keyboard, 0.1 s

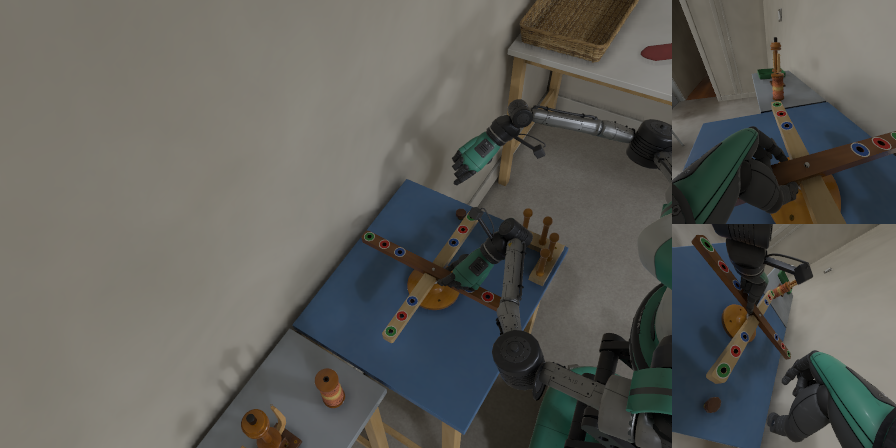R 171 1199 1011, -36 90 25, -70 -9 -71, 28, tips 15 17 124, 15 76 125, 6 44 74, -10 40 66, -21 39 60. L 95 1306 770, -49 81 33, 58 2 81, 15, tips 16 -26 124, 16 -68 126, 7 -45 63, -10 -43 56, -22 -42 51. Base. Camera 1401, -12 80 59, 99 15 0

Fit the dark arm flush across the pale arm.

R> x1 L> s1 x15
